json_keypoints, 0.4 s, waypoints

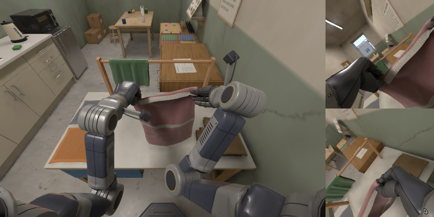R 501 -126 1287, 58 64 -50, 49 -77 -41, 0, tips 15 42 124, 22 53 126, 3 49 126, -12 47 122, -28 49 109. L 498 104 1259, 52 -9 -85, -84 14 -52, 0, tips 14 -37 124, 22 -50 126, 3 -51 126, -12 -47 121, -28 -49 109. Base. Head 0 48. Camera 112 0 1623, 67 0 -74, 0 -100 0
{"right": {"points": [431.3, -202.8, 1346.7, 496.3, -117.9, 1291.3, 506.1, -133.2, 1283.0], "thumb": [14.7, 42.4, 124.4], "index": [22.0, 52.6, 126.3], "middle": [3.0, 48.5, 126.2], "ring": [-12.5, 46.8, 121.9], "little": [-27.9, 48.6, 108.7]}, "left": {"points": [436.0, 113.8, 1361.3, 489.7, 105.0, 1253.9, 506.5, 102.2, 1264.4], "thumb": [13.7, -36.9, 123.6], "index": [22.1, -50.4, 125.7], "middle": [3.1, -50.7, 125.6], "ring": [-12.2, -47.5, 121.5], "little": [-28.0, -49.0, 108.9]}, "base": [0.0, 0.0, 0.000], "head": [0.000, 0.838]}

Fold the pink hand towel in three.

{"right": {"points": [431.1, -203.4, 1362.8, 496.1, -118.5, 1307.4, 506.0, -133.9, 1299.1], "thumb": [21.4, 85.0, 97.5], "index": [18.1, 26.9, 112.3], "middle": [5.7, 34.1, 117.7], "ring": [-12.5, 46.7, 122.0], "little": [-27.8, 48.5, 108.7]}, "left": {"points": [435.3, 114.4, 1376.7, 489.1, 105.5, 1269.3, 506.1, 102.7, 1280.0], "thumb": [21.5, -78.8, 99.5], "index": [17.4, -24.4, 111.4], "middle": [5.2, -37.3, 118.2], "ring": [-12.1, -47.4, 121.4], "little": [-27.9, -49.6, 108.9]}, "base": [0.1, -0.1, 0.000], "head": [0.001, 0.838]}
